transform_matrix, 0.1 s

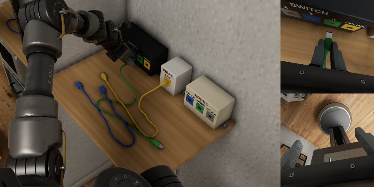R 313 52 364, 0 0 -100, 0 -100 0, 110. L 265 878 66, 39 30 -87, 63 -78 1, 14. Camera 275 -159 1002, 2 68 -73, 100 -2 2
right matrix: 1.000 0.000 -0.001 0.313 0.000 -1.000 -0.001 0.052 -0.001 0.001 -1.000 0.364; gripper: 0.110
left matrix: 0.677 0.627 0.386 0.265 0.548 -0.779 0.304 0.878 0.491 0.006 -0.871 0.066; gripper: 0.014

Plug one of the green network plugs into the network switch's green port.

right matrix: 1.000 0.001 -0.001 0.313 0.001 -1.000 0.000 0.051 -0.001 0.000 -1.000 0.364
left matrix: 0.677 0.626 0.387 0.267 0.546 -0.780 0.307 0.879 0.494 0.003 -0.869 0.060; gripper: 0.000
